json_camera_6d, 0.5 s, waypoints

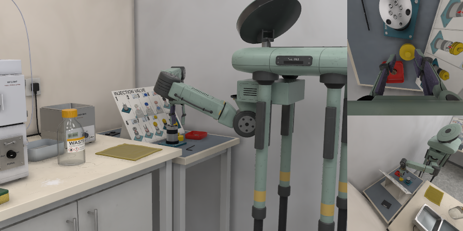R 23 28 2102, 1 99 16, -88 -7 48, 44. Base. Camera 477, 0 -99 -16
{"arm": {"position": [0.023, 0.028, 2.102], "rotation": [-0.480, 0.141, -0.866, -0.877, -0.069, 0.475], "gripper": 0.044}, "base": [0.000, 0.000, 0.000]}

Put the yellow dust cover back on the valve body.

{"arm": {"position": [0.019, 0.054, 2.122], "rotation": [-0.481, 0.145, -0.865, -0.877, -0.076, 0.475], "gripper": 0.045}, "base": [0.000, 0.000, 0.000]}
